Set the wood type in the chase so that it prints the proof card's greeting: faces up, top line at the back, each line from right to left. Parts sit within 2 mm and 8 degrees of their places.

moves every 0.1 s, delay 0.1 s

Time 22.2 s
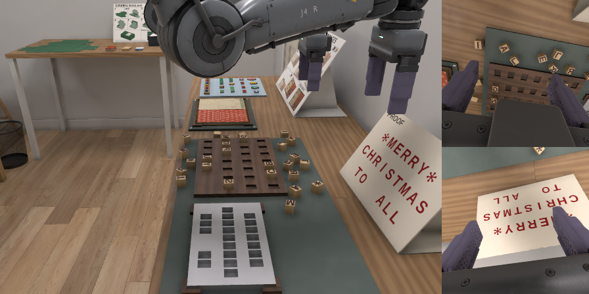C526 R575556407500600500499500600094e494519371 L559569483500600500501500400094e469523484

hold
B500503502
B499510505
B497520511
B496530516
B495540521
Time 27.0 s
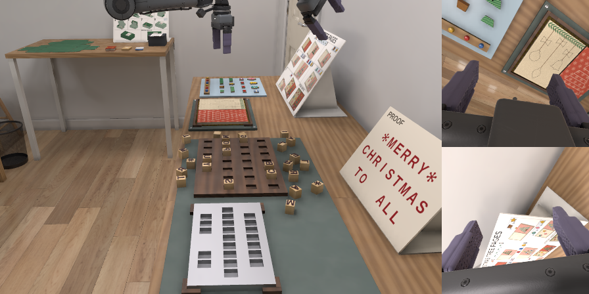C526 R584538527562572531450566444094e527485426 L503569604500600500536500407094e418523574

R491519428477477506500e499459462
R486518423478480508500e494461464
R481515421480483510500e490464466
R476511422483486512500e486467469
R473508425485489514500e484470471
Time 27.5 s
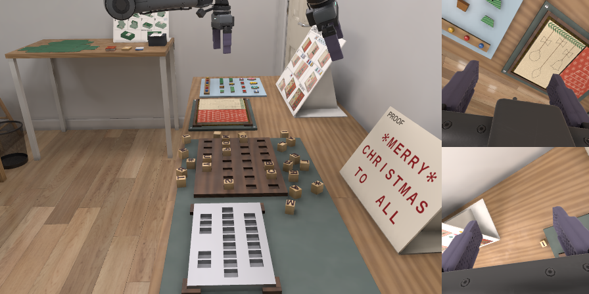C526 R577547487541589519479530407094e525463405 L503569604500600500536500407094e418523574

R470505430488491514500e482473475
R468502438490493514500e481478477
R468500446492495513500e481484481
R470499455494497512500e483486484
R473499463496498511500e485488487
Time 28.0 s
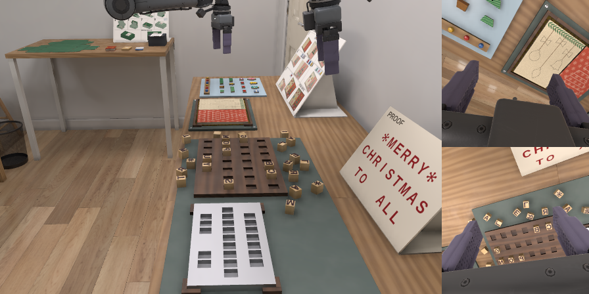C526 R560550451515599504490506401094e514449391 L503569604500600500536500407094e418523573

R477498472498498509500
R482498481498499506500
R487499488499500504500
R494500494500500502500
hold
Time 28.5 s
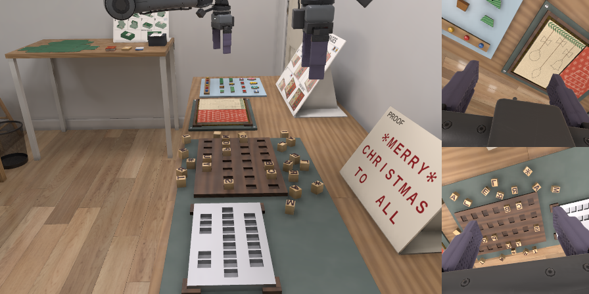C526 R548549437501600500493500400094e507445386 L503569604500600500536500407094e418523574

hold
hold
R500501500 L500501500
R500507500e502507501 L500507500e500508500
R500515500e501516501 L500516500e500517500
R500521500e501522501 L499522500e500521500
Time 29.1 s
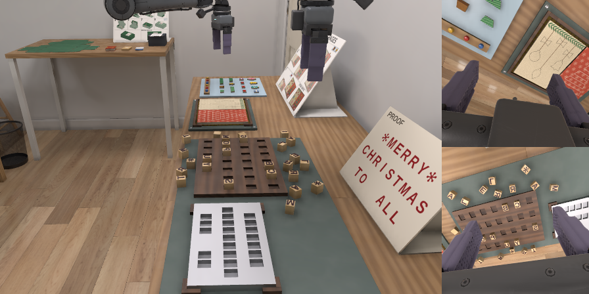C526 R548550436500600500493500400094e507446385 L504570604500600500536500407094e418524574

R499525500e502522501 L500524500e500520500
R501525500500500500500e502521502 L500524500e500520500
R501520500e501521500 L500520500e500520500
R500513500e498518499 L500513500e500520500
L500505500
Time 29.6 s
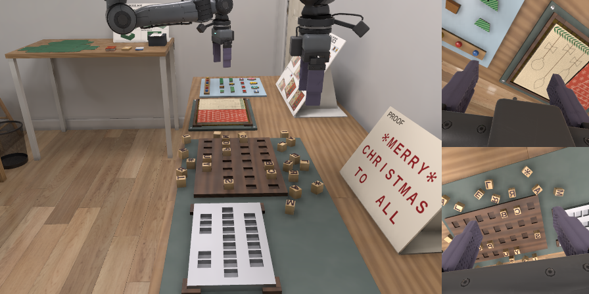C526 R548563436500600500493500400094e508458386 L503583604500600500536500407094e418536574

hold
hold
hold
hold
R498511506500502500460
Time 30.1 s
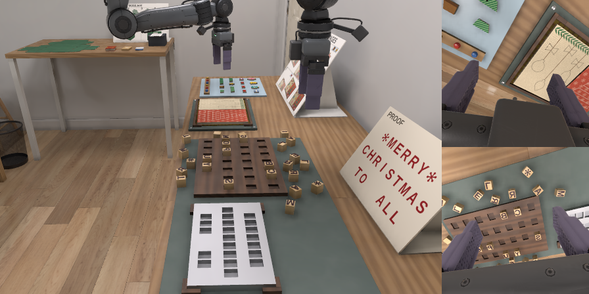C526 R548564436500600500493500400094e507460385 L503584604500600500536500407094e418538574

R496524512500505500460
R494539520500513500460
R493550524500521500500
R492556525500525500460
R493557523500525500460
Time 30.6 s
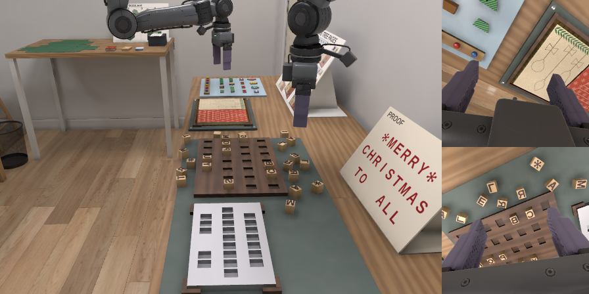C526 R546580444500600500474500403074e515467392 L503584604500600500536500407094e418538574

R494551518500520500470
R496540511500514499500
R498528505500508499500
R500518501
R501508500
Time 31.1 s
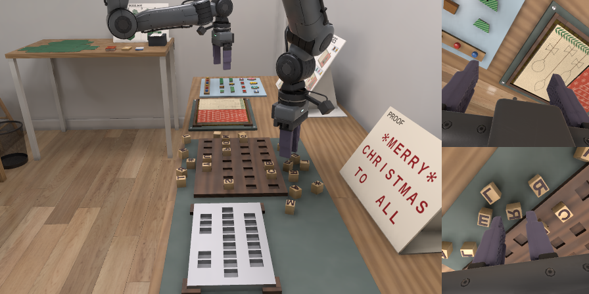C526 R543605452500600500444500417030e522482403 L503584604500600500536500407094e418538574

R500502500
hold
hold
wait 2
R501507500
R501514500
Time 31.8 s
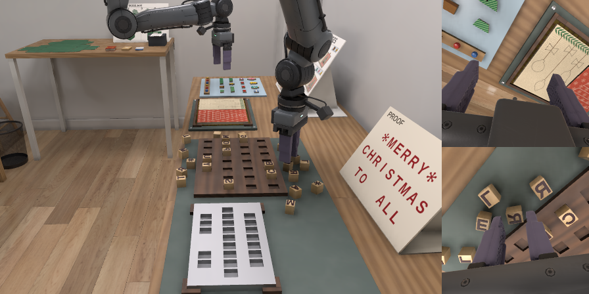C526 R543607452500600500444500417030e522484404 L503584604500600500536500407094e418538574

R499513501
R500509501500501500483
hold
R500501500
hold
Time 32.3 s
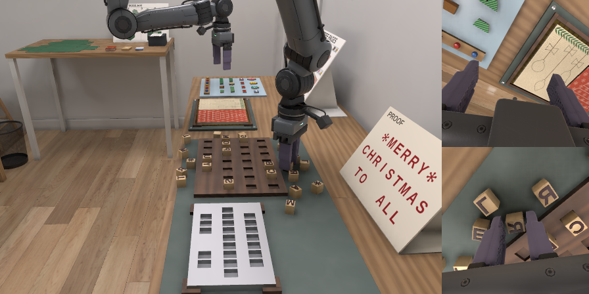C526 R543612452500600500443500418030e522487407 L503584604500600500536500407094e418538574

hold
hold
R500498500
R500488500e502491496
R500477499500499500500
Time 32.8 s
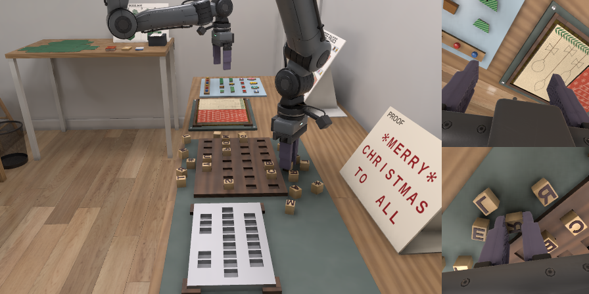C526 R543612452500600500443500418021e522487406 L503584604500600500536500407094e418538574

R499475494500495500500
R495478488500488500500
R489483475500476500500
R484487462500464500500
R480491453500455500500
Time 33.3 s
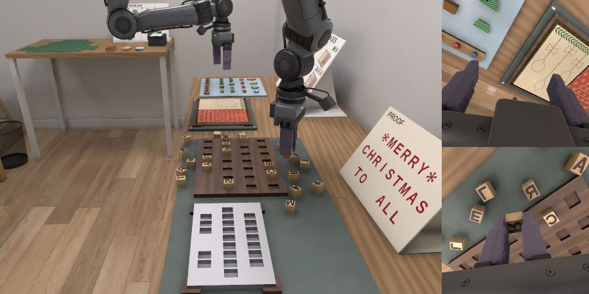C526 R541601446500600500461500408021e519477398 L503584604500600500536500407094e418539574

R478494450500451500500
R477496449500449501500
R477498448500449500500
R477500447500449500500
R477502448500449500500
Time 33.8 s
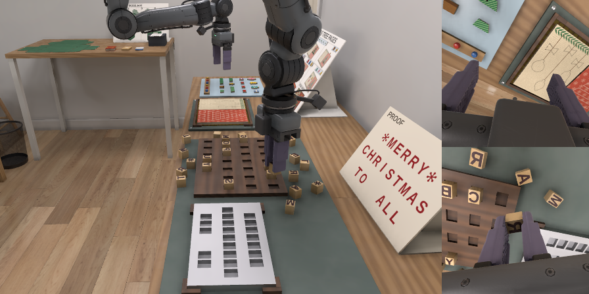C526 R529597419500600500549500413021e504465384 L503584604500600500536500407094e418539573

R478505449500450500500
R479507452500452500500
R484508461500460500500
R488510470500471500500
R493511483500483500500
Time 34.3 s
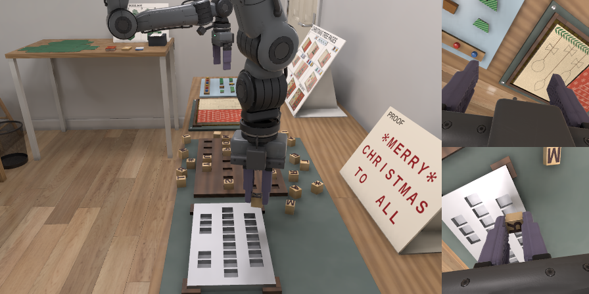C526 R517600393500600500599500484021e495459379 L503584604500600500536500407094e418539574

R497511493500492500500
R499507498500497500500
hold
hold
hold
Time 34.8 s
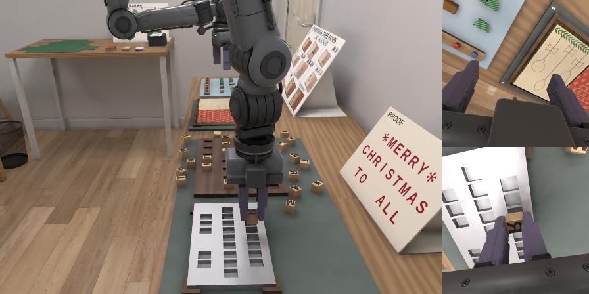C526 R515604388500600500600500501021e496462380 L503584604500600500536500407094e418539574

R500507500
R500513499
R500513500
R500509500
R500507500
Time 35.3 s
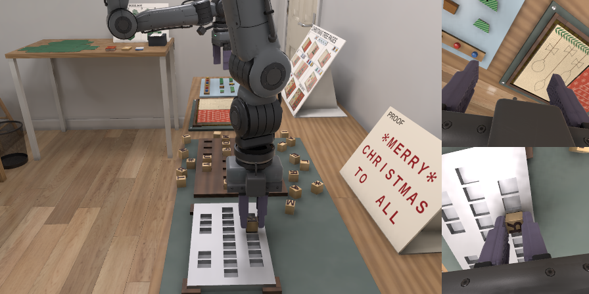C526 R515609388500600500600500500021e498465381 L503584604500600500536500407094e418539574

R500507500
hold
hold
R500500500
hold
R500500500500499500510
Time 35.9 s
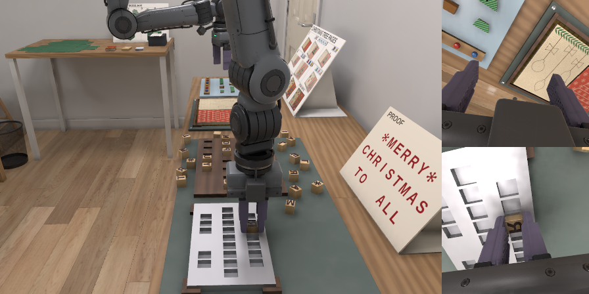C526 R515611388500600500600500500021e500467382 L503584604500600500536500407094e418539574

R500500500500499500509
R500500500500500500500
hold
hold
hold
